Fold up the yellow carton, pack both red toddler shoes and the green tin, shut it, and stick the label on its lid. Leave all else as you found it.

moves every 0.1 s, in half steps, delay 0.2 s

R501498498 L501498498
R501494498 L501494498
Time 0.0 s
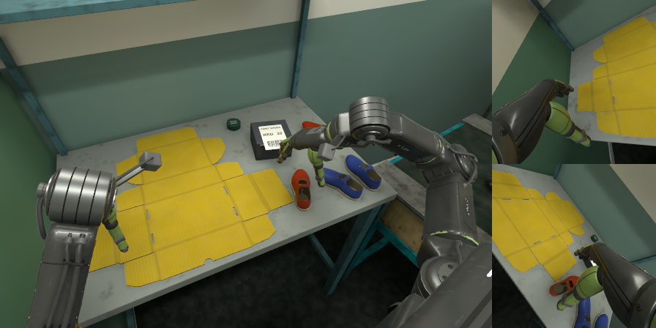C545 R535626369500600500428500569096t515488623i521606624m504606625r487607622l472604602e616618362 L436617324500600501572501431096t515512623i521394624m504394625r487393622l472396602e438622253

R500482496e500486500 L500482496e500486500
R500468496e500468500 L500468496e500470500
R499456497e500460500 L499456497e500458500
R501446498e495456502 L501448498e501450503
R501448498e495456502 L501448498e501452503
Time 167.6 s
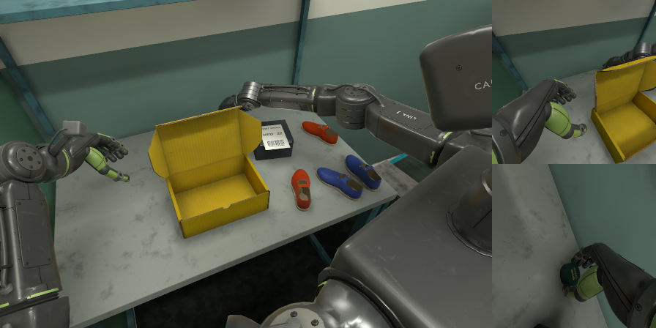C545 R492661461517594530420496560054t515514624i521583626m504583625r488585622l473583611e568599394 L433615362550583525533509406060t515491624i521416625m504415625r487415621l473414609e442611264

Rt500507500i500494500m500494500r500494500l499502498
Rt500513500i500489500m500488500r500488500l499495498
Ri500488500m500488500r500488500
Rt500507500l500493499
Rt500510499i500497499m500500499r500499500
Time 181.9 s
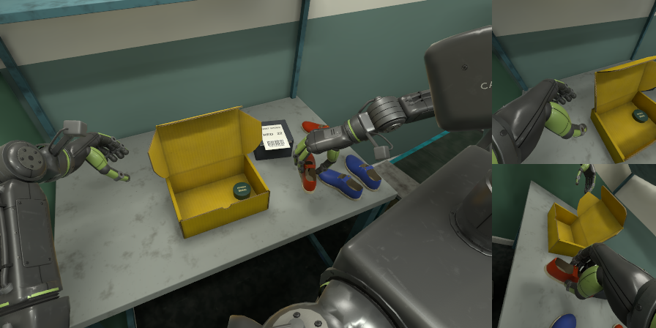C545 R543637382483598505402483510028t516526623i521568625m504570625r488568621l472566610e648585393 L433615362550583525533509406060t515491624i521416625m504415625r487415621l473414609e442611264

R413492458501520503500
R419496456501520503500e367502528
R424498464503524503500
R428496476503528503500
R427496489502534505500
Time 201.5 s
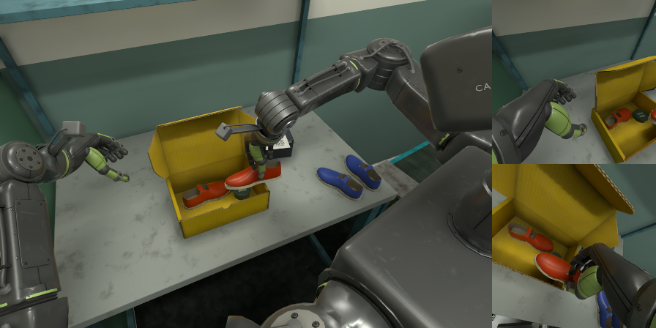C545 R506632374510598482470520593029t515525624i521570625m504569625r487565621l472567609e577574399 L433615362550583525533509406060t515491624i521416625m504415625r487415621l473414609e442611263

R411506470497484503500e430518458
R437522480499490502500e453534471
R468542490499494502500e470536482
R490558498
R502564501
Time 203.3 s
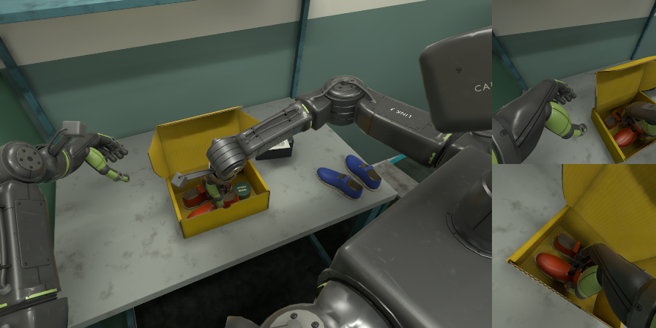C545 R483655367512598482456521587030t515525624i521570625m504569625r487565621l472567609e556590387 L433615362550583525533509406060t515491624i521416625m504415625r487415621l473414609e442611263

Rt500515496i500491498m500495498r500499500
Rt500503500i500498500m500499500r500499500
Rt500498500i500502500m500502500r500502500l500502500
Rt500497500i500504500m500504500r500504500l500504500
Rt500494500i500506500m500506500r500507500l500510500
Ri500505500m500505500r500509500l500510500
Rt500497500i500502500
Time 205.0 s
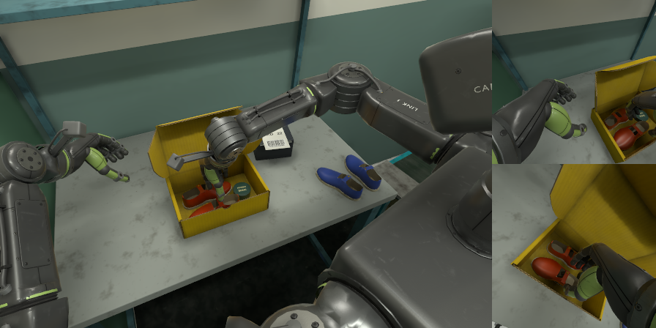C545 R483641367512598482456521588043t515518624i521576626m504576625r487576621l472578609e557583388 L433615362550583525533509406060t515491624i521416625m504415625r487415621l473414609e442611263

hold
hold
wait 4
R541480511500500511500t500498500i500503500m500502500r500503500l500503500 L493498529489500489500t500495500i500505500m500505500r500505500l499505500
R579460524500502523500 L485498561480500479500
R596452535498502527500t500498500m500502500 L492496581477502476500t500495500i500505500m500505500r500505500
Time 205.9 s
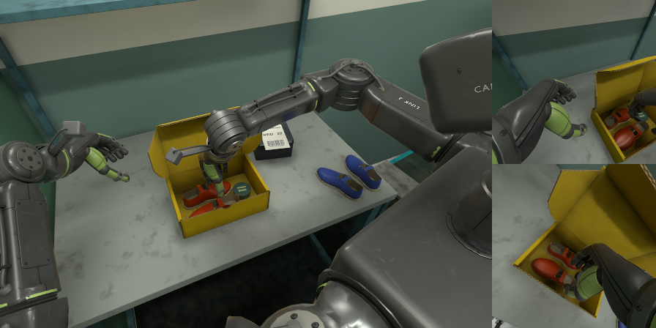C545 R484638367511598482456521587043t515518624i521576626m504576625r487576621l472578609e557581388 L432615362551582524533507406060t515491624i521416625m504415625r487415621l473414609e442611263

R597452533499502525500e613484550 L502498578479502477500t500495500m500501500l500501500
R592452527499502525500e614486538 L524500554491500479500t501485498i500508499m500504499
R589452524499502525500e623494531 L542500531501498481500t500495500i500503500m500502500
R589454524499502525500e631502521 L532500512t499503500i500499500m500501500
R589454530499502525500e638506508 L514496503501498496500t499508501
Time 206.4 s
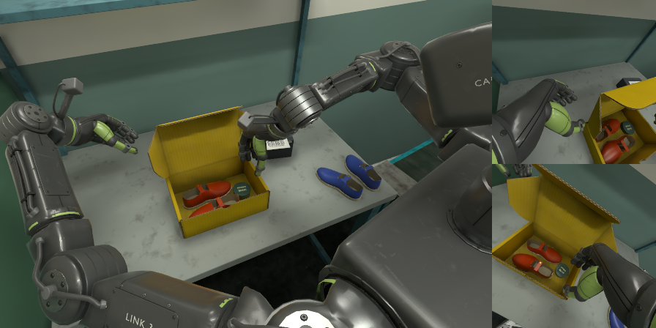C545 R508626375486597482454509588048t515516624i521578626m504578625r487579621l472581609e586577402 L434615380568572512531486406040t516478624i521425625m504422625r487421621l472419609e445602290

R577460538500502523500e634512498
R558468550500502523500e625518488
R532480568497502525500e608526482
R508490580497502525500e580530482 L501498498
R490496586498502523500e553528486
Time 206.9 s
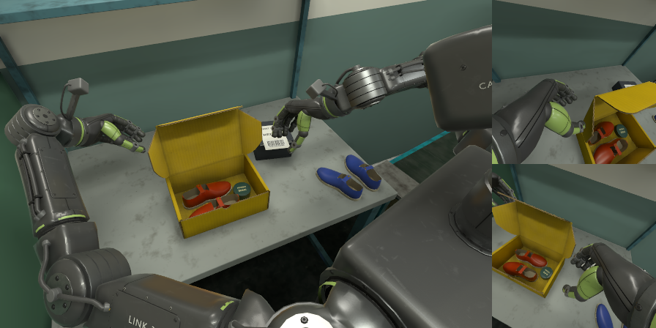C545 R526615386463591483455499589048t515516624i521578626m504578625r487579621l472581609e622579403 L437615381571569513531485406047t515484624i521422625m505422625r487421621l472419609e445604290

R481498583493500519500e527518491
R472500577482500512500e503510499
R466498571474498505500
R461498558471498502500
R457500539473498503500
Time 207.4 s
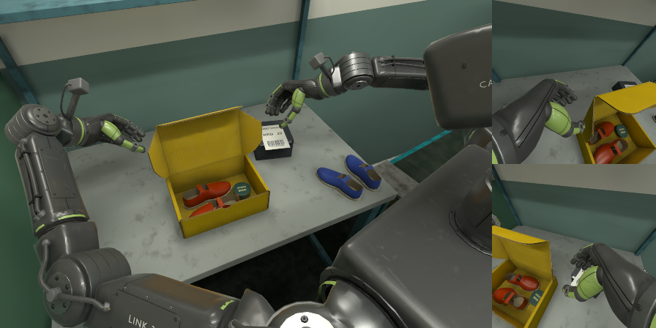C545 R522615408448582474456501590048t515516624i521578626m504578625r487579621l472581609e634585400 L437614381571569513532485406047t515484624i521422625m505422625r487421621l472419609e445604290

R453500512480500507500
R453498488487502512500
R472498485494502510500
R492498493
hold
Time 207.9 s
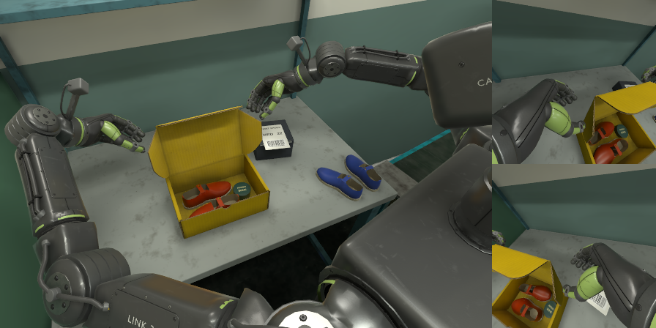C545 R509615414444571458454515587048t515516624i521578626m504578625r487579621l472581609e624587403 L437615381571569513532485406047t515484624i521422625m505422625r487421621l472419609e445604290

hold
hold
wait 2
R500496496 L501498496
hold
R501498498
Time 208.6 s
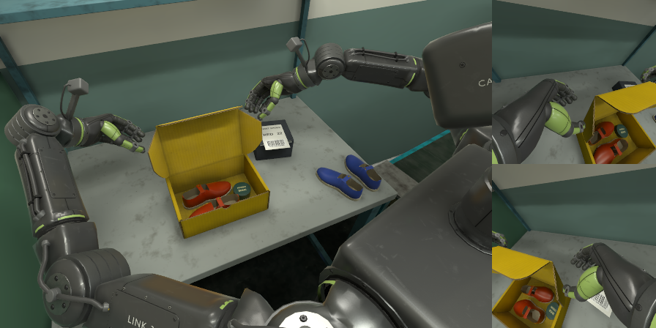C545 R509615413443571458454515588048t515516624i521578626m504578625r487579621l472581609e623588403 L437615381571569513531485406047t515484624i521422625m505422625r487421621l472419609e445604290

L501498498
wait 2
Re496516500
Re494536500
R501498498e492542499
Re492532499
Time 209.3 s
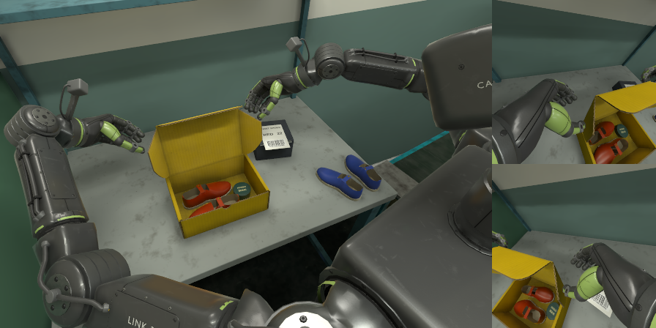C545 R509615413443571458454515588048t515516624i521578626m504578625r487579621l472581609e623589404 L437615381571569513531485406047t515484624i521422625m505422625r487421621l472419609e445605290

hold
Re498512499
hold
hold
R501498496
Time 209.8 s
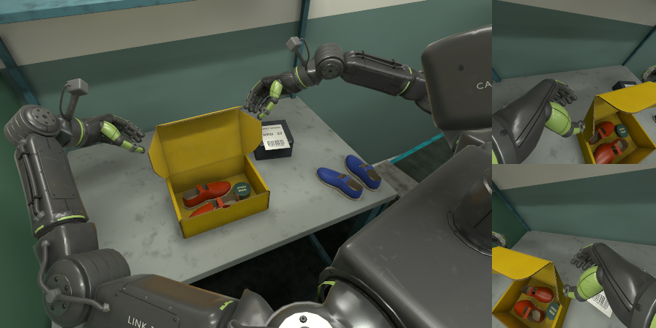C545 R509615413443571458454515588048t515516624i521578626m504578625r487579621l472581609e621596403 L437615381571569513531485406047t515484624i521422625m504422625r487421621l472419609e445605290

R501502492499498502500 L503500497501500498500
R499504485497498503500 L508500497500500494500
R495504481488498508500 L517500496499500485500
R488500476481496516500 L524502494500500478500
R483502478478494519500 L527502497499500474500
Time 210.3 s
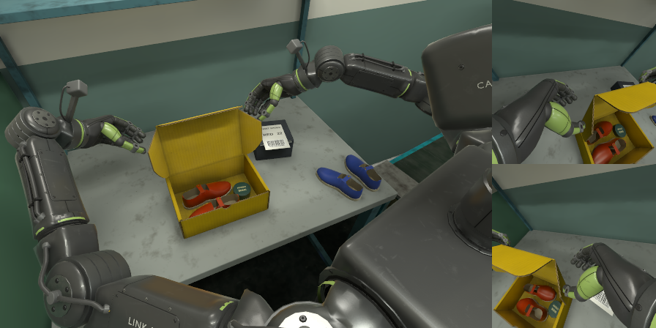C545 R508616411442569456453516587048t515516624i521578626m504578625r487579621l472581609e622597403 L438615381573567513531484406047t515484624i521422625m505422625r487421621l472419609e445605290

R480502479478494519500 L528502500500500472500
R479502481478494519500 L526502504500500472500
R478504485478494519500t501499500 L526504506500502472500
R475504488478494519500 L525504508500502472500
R476504491478494517500 L522506509499500474500t501500500
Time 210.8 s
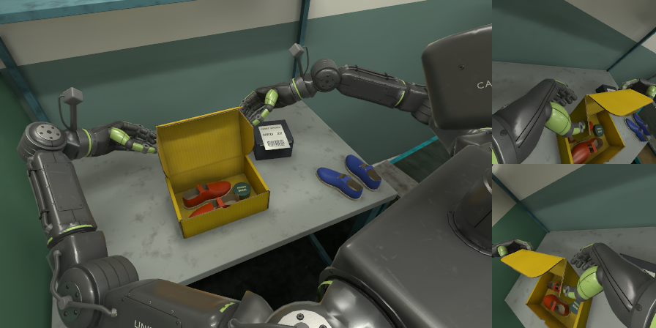C545 R503616405435547441445524580048t514516624i521578626m504578625r487579621l472581609e621603402 L445615381588546512526476406048t514485624i521422625m505422625r487421621l472419609e447610290

R485500494487496510500t502500501 L515502506
hold
L503498497500500500500t501500500
Rt503501500 Lt502500500
R502498494502500501500 L503498497502500501500
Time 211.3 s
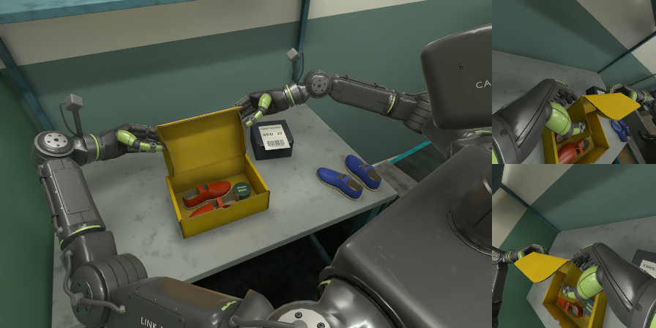C545 R498616404433533433439527574049t514515625i521578626m504578625r487579621l472581609e618610401 L449616383594533512522473406048t514485624i521422625m505422625r487421621l472419609e449614292

R507498481510498506500 L510498485511506504500
R512500468520494510500 L517498472522512509500
R515500461526492510500 L520500465525516512500t501500500
R513502460528492511500 L522504466527516515500
R513508462526492510500e519498496 L521506467525516514500
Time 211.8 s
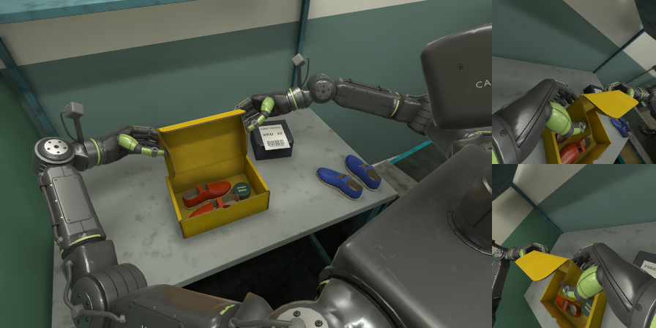C545 R500617400434537435436517575048t516516625i521578626m504578625r487579621l472581609e620610400 L451616379593536510516484403048t516485624i521422625m505422625r487421621l472419609e449617289

R513512462526492510500e519502495 L521510467525516514500
R514512465527494508500 L520512469524516516500t499500500
R513516466529494509500t499499499 L519514469525514518500
R513518466530496512500 L517516468528508517500
R513518466533500515500t498500499 L517518468531502514500t499500500e508534452
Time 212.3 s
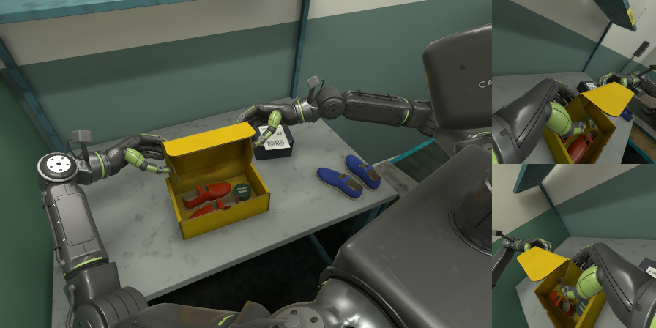C545 R503620390435548441430491571048t517515625i521579626m504578625r487579621l472581609e626611399 L456620370588548506502509400048t516485624i521422625m505422625r487421621l472419609e450623283

R512520468535500516500 L516522470535500516500m499500500
R513522471535500516500t498501500 L513524471535500516500
R512524475535502516500 L515526473534500513500t499500500
R511526476535502516500 L514528475534500513500
R511528478533500515500t499502501 L513530477535500516500i501501501
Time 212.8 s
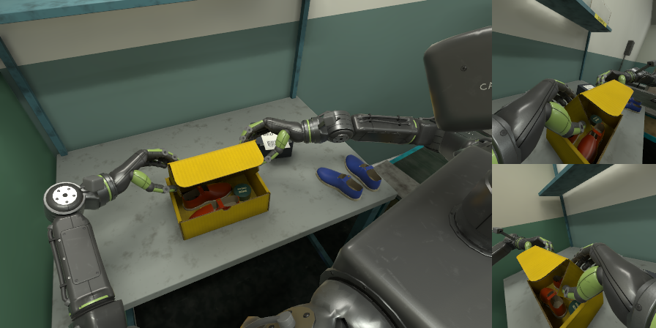C545 R506626382429555457432461562049t516514624i521579626m504579625r487579621l472581609e631620393 L459626363580556521497539408049t516485624i521421625m504421625r487421621l472419609e453632271

R507528481531500514500 L510530480531500514500
R504518489520500510500 L507520488519500507500t499499500
Lm500501500
Rt499502500 L504502501500502500500
Li499502500
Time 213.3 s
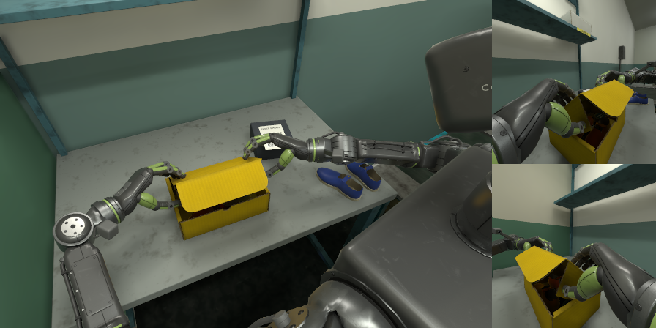C545 R508633378423556471437440549049t515514625i521579626m504579625r487579621l472581609e634632384 L461632358574557536492560421049t515485624i522421626m504421625r487421621l472419609e460641263

Rt499503500
R501498498501500498500t499496500i500506500m500506500r500506500l500506500 L503500499497500501500t500505500i499496499m500495500r500494500l500494500
R501498496500498489500t499482500i500518500m500518500r500517500l500516497 L503500499491504507500t500520500i499481499m501482500r500483500l500485497
R502496494498494478500t500477499i500519500m500519500l500516496 L502498501482508514500t500525499i500478499m501478500r500481500l500484496
R502496494496492471500t501478497r500513500 L502496501476508517500t500524498i500479498m500485500
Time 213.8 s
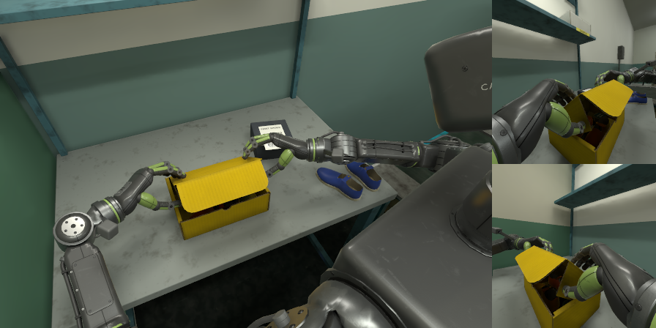C545 R508633378424558471436441549054t514513625i521582626m504582626r487582621l472585610e634631385 L461632358574558534490559420053t514487624i521419626m504419625r487418622l472415609e460641263

R502498494497492469500l500504498 L501496496476508517500t501510498i500487497m500495499
R503498493498492471500t501500500 L501494496476508517500t501498500i500498499
R505500493498492471500t501505501 L501496496476508517500t500494501i500505501m500502500
R505506491499492470500 L502502490479506520500t500494501i500507502
R505510487501494470500t500503501i500498500 L503506486481506521500t500497501i500505502
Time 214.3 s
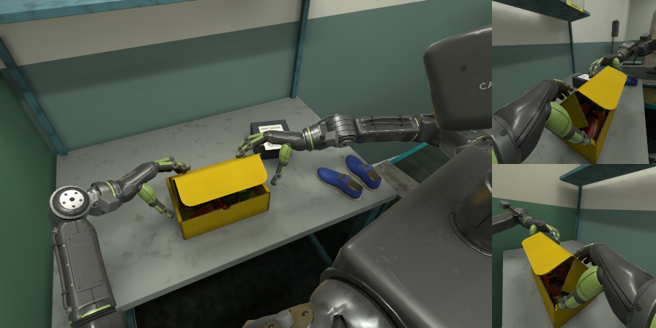C545 R509633377443574464420461546094t515491623i521600625m504599625r487598622l472597606e631616395 L461632358565574514476538411096t515509623i521395623m504401625r487401622l472402605e453633267

R504500491495498479500 L503498493481502510500
R501490498487502489500m499499500 L500488500482496497500m499503500
R499484502484504492500m499498500 L499484502483494494500
R500482504481506493500i500501500 L500480504481494493500
R500476506474508490500 L500474506476494489500
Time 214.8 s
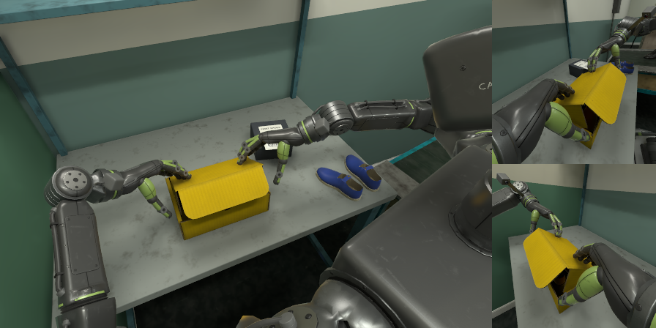C545 R510633376459581458414480546089t515495625i521598625m504599625r487599621l473596606e626609400 L461632356559581499472520406088t515505624i521401626m504402625r487401622l472402605e450627269

R498470510468508488500e488478508 L497470507469492486500
R498468512465508486500m500498500 L496470511467492485500m500500501
R497470514465508486500 L495470513468492483500
R494470515466508489500 L494470515468490483500
R494470517466510489500m500500501 L494470517468490483500m501500500
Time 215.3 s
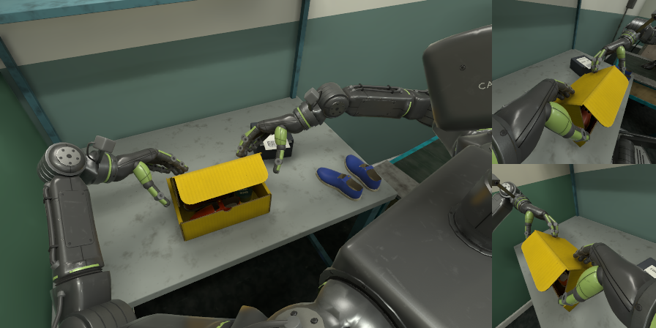C545 R510626378463570440417504555089t515495625i521599625m504598625r487599621l472597606e623604401 L460625358569571483479497402088t515505625i521401626m504402626r487401622l472402605e447621277

R495472518466510489500m500501500 L492470516468492483500
R497474518467508491500 L494474517472492485500
R498482512480504497500 L496482511483496489500
hold
R501498498500500500500 L503498497500500500500
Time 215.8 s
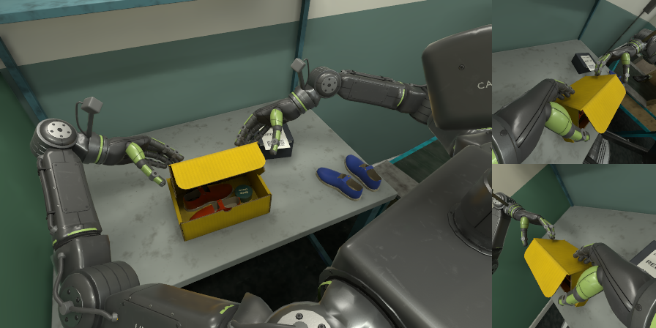C545 R508618382463552423423529557089t515495625i521599625m504598625r487599621l472597606e620603402 L458617362580552471485471405088t515505625i521401626m504402626r487401622l472402605e447612289

hold
L501498498
hold
hold
hold
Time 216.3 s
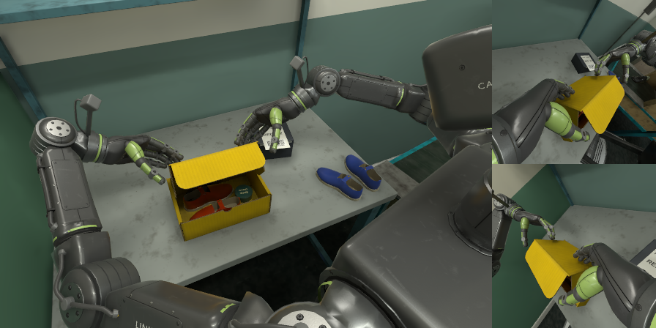C545 R508618382463551423423529556089t515495625i521599625m504599625r487599621l472597606e619603402 L458617362581551471485471406088t515505625i521401626m504402626r487401622l472402605e447611290

R501492492500510496500 L508492497497494503500
R501488485497518490500 L514488497492490505500
R498488484501516487500 L516490498492488510500
R494494489504512484500 L513494501492488514500
R490494492506512483500 L510496502492488516500
